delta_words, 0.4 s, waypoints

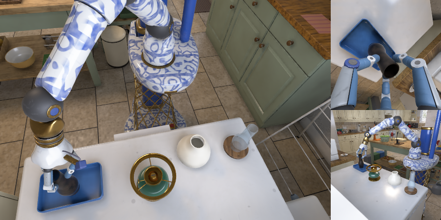R -270 580 141, -14 92 -37, -81 -32 -49, 34, tips 0 -24 146, 21 12 146, -23 13 146. Base. Camera 729, 5 83 55, 100 -6 0

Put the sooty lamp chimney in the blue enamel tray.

R left 1 down 17 near 1 tipaway 0 close 15t500500499i496500499m506497498 B500500500
